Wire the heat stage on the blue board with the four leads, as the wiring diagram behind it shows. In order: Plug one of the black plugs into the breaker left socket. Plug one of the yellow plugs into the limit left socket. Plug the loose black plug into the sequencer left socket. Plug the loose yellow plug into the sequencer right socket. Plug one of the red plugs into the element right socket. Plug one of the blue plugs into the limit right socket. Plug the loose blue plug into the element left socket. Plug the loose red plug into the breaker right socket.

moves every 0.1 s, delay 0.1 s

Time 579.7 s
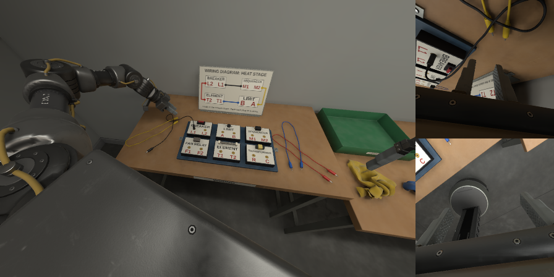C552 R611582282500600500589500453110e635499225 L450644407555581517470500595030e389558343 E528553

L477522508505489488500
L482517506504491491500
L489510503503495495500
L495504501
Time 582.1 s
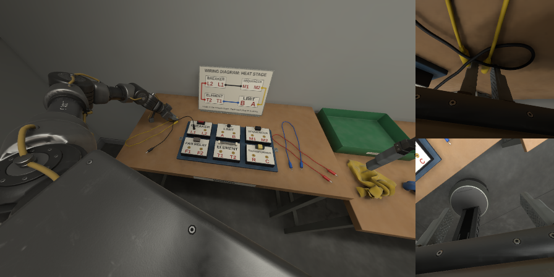C552 R611582282500600500589500453110e634499226 L448662413546584528448500585021e393568346 E528553

hold
hold
hold
hold
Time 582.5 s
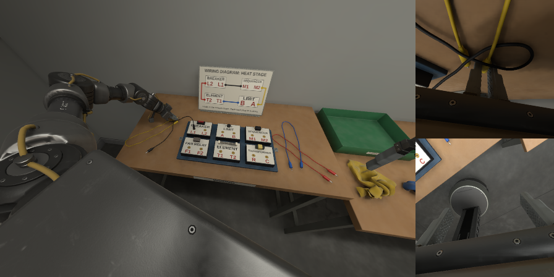C552 R611582282500600500589500453110e634499226 L447662413546584528448500585011e393568346 E528553

hold
L511497506498506503500
L524492511497513506500
L535482513496521510500
L538471509495526514500
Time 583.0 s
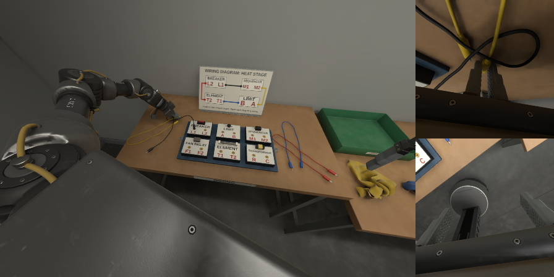C552 R611582282500600500589500453110e635499226 L452661415545586523455500589011e399567349 E528553

L533458499496529515500
L527449489497530516500
L521450481499531517500
L520456479501533517500
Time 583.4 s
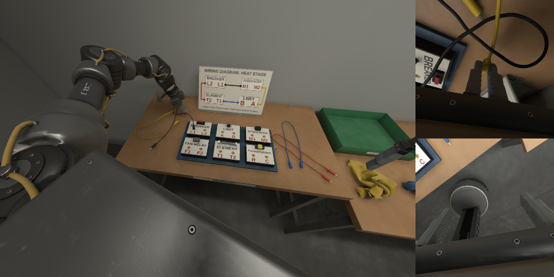C552 R611582282500600500589500453110e634499225 L463648415533594504489500599011e418556358 E528553

L521467478502534518500e538469505
L523475479504534518500
L524481479506534517500
L524485480508535516500
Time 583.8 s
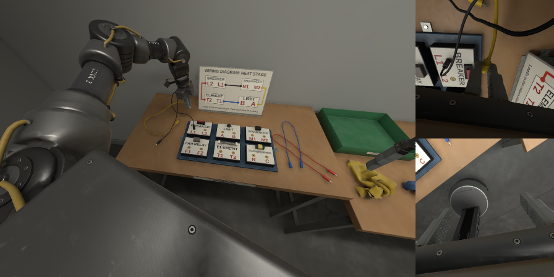C552 R611582282500600500589500453110e634499225 L473633406508600498538499592011e432543360 E528553

L524488480510534515500
L525491481511534514500
L525493482513534512500
L526495483514534510500e517491498
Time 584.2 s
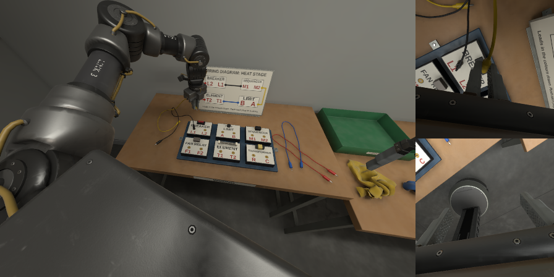C552 R611582282500600500589500453110e634499226 L483628399490599512575500566011e443534360 E528553

L528496484515533508500e513494498
L529498483516534507500
L530499483517534505500
L531500483517534503500e506505501
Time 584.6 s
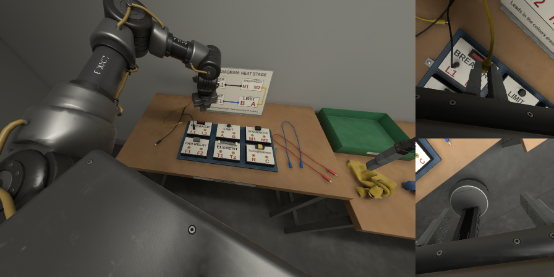C552 R611582282500600500589500453110e634499226 L494627393490592537597500526011e449531359 E528553

L531501483517533500500e500511503
L531503483517533498500e495515504
L531505484517534496500e488522505
L531508483516533495500e478532507
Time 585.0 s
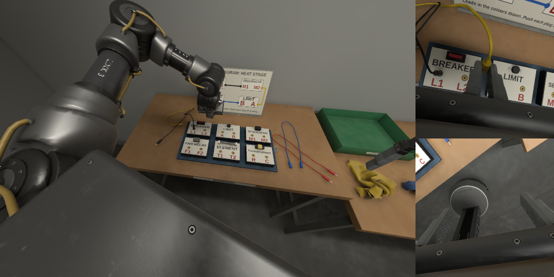C552 R611582282500600500589500453110e634499226 L506628386511581557598500481011e451533359 E528553

L528511484515531493500e466537507
L524515486513528492500e457539505
L519519488511525492500e451543500
L515523490509522492500e450551496
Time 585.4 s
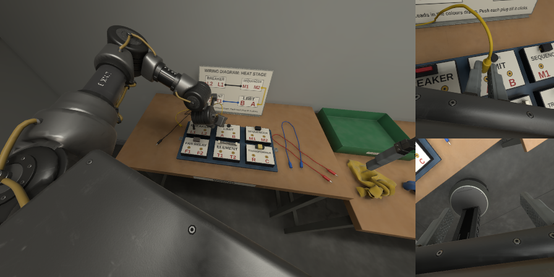C552 R611582282500600500589500453110e634500226 L517633380541568561583500444011e441546362 E528553

L510526494507519493500e455556492
L505525498506514494500e467549491
L502520501504509495500e479536492
L501511501e490520495
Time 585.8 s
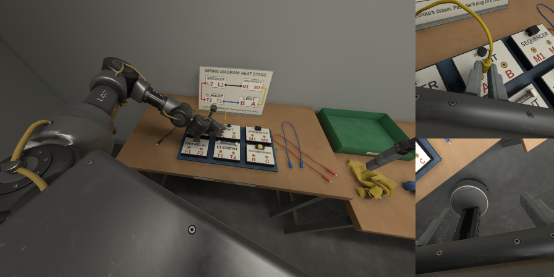C552 R611582282500600500589500453110e635499225 L520642377559559555568500427011e426564359 E528553

L501504501501502499500e494510497
Le498503499
hold
hold
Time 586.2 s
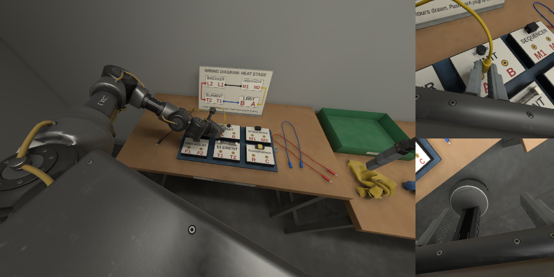C552 R611582282500600500589500453110e634499226 L520644378561557554566500425011e422570358 E528553

L499504500
L499509500
L499510500
L499508500
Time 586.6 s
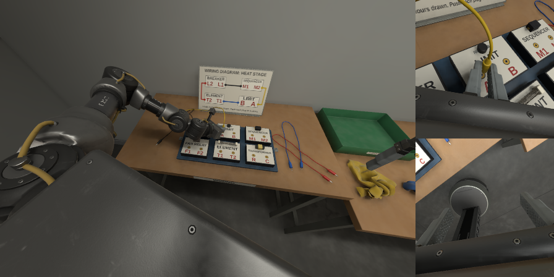C552 R611582282500600500589500453110e634499226 L520646378561558554566500425011e423571358 E528553

L500506499
L500506499
L500505500
L500504500
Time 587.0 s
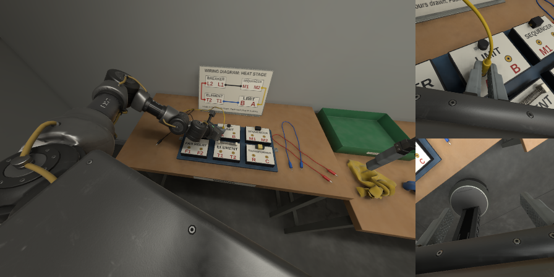C552 R611582282500600500589500453110e634499226 L520649378561557554566500425011e423573358 E528553

L500503500
hold
hold
L499505500
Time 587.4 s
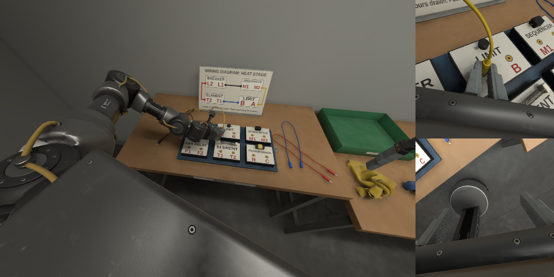C552 R611582282500600500589500453110e634499226 L520649378561557555566500425011e423574358 E528553

L499508500
L499511500
L499512500
L498513500e499511497
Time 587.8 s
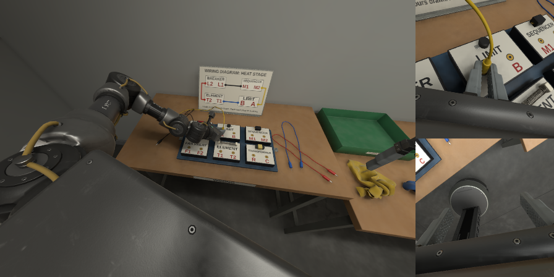C552 R611582282500600500589500453110e634500226 L520650378562557555566500425011e423575358 E528553

L498515500e497513496
Le498510497
hold
hold
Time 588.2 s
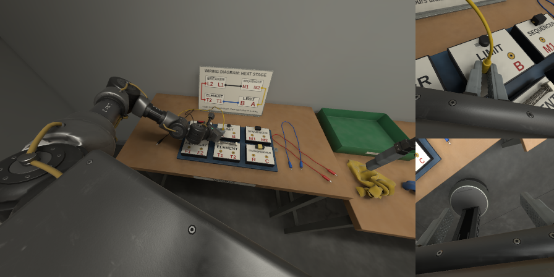C552 R611582282500600500589500453110e635500226 L520652378562556555566500425011e422579357 E528553

hold
L500505500
L501501500499500502519
L501500499
hold
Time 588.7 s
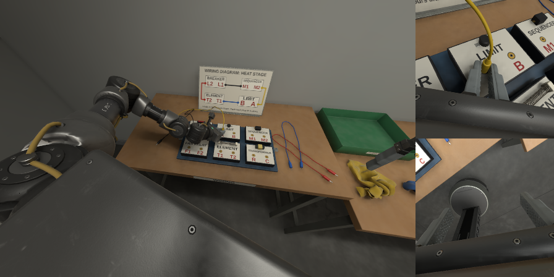C552 R611582282500600500589500453110e634499226 L520652378561557555567500425020e422578356 E528553

hold
L500498498
L492491494
L484482489499500501500
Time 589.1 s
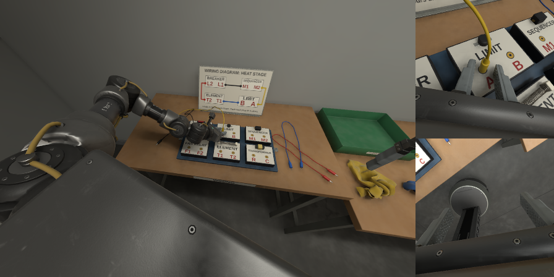C552 R611582282500600500589500453110e634499226 L520651377561557555566500425030e422578356 E528553

L477470488496500503500
L475460492493499507500
L470460497490498511500e491436505
L464466500486496516500e499431504
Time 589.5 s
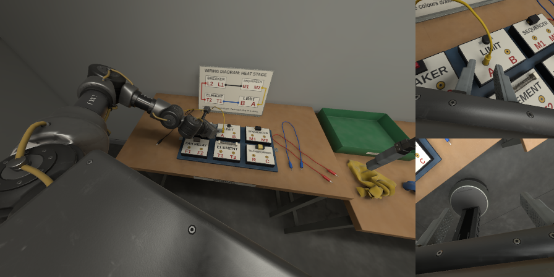C552 R611582282500600500589500453110e635499226 L512639373558564551567500425030e415568356 E528553

Re501500500 L453478502482495520500e501436500
L443487502478494524500e501446497
L434498501475493526500e500460495
L433500501474493526500e500473496
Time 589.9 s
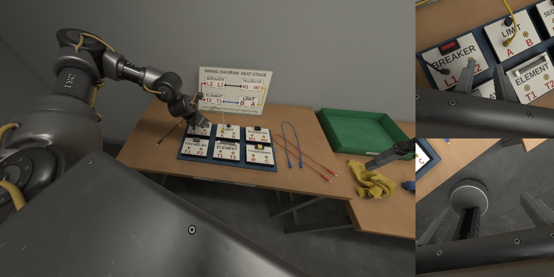C552 R611583282500600500589500453110e634500226 L496632373540583539570500429030e413545356 E528553

L433507499473493526500e502489499
L435510498473493525500
L437513497473493524500
L439515497473494523500e522501507
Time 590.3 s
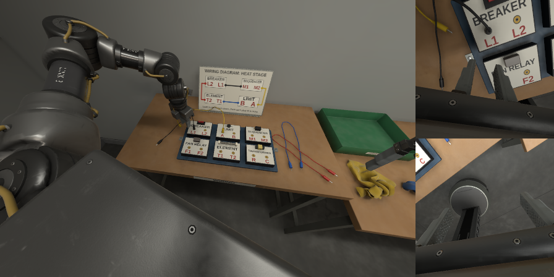C552 R611582282500600500589500453110e635500226 L468635373504600504577500436030e412539355 E528553

L442519497473494521500e531507510
L445523498474495519500e536516512
L453525498478495516500e536524511
L461527498482496514500
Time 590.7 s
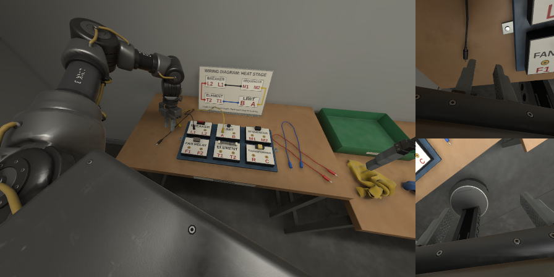C552 R611582282500600500589500453110e634500226 L446642372479593469581499442030e422542358 E528553

L472525499487497510500
L480520500491498507500
L488513499495499504500
L495506499498500502500
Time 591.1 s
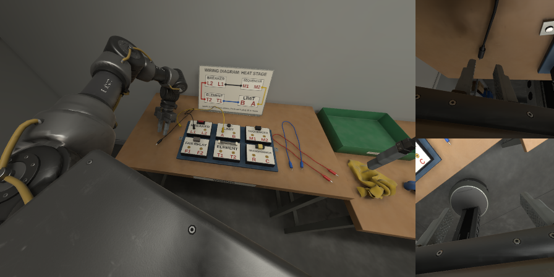C552 R611581282500600500589500453110e634499225 L435650371469583453584500445030e434552361 E528553

hold
hold
L497505497500500500497
L495510494
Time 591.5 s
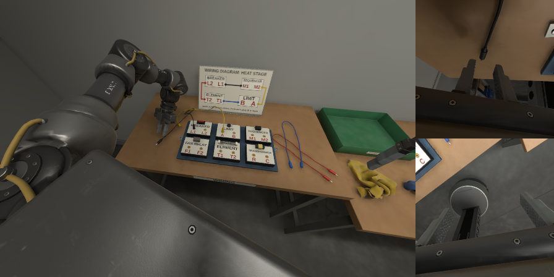C552 R611581282500600500589500453110e634499225 L435651371469582452584500445030e436554362 E528553

L492515491500499500500
L492517490500499500494
L492517491
L495515493
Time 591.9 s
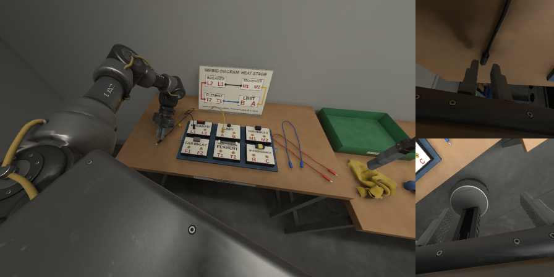C552 R611581282500600500589500453110e634499225 L432657368469582452584500446021e433557361 E528553

L497512495
L499510497
L499506499
hold
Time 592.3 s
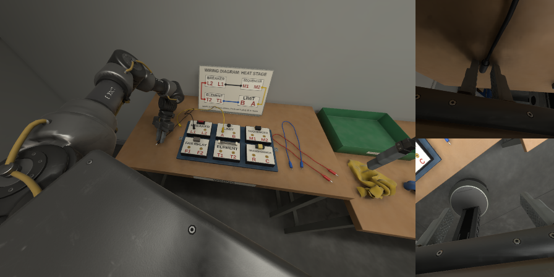C552 R611581282500600500589500453110e634499225 L431662366469582452584500446021e432560361 E528553

hold
L500501500500500500479
hold
hold
hold
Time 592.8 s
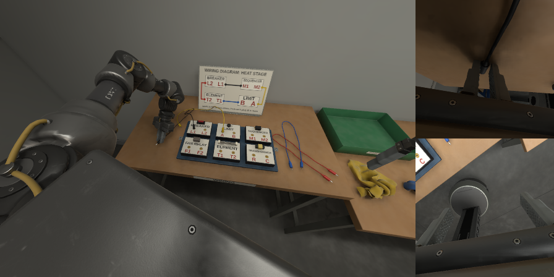C552 R611581282500600500589500453110e634499226 L431662366469582452584500446016e432561361 E528553

hold
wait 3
L505487500502500499500
L512473500504499498500
L522458501506499496500
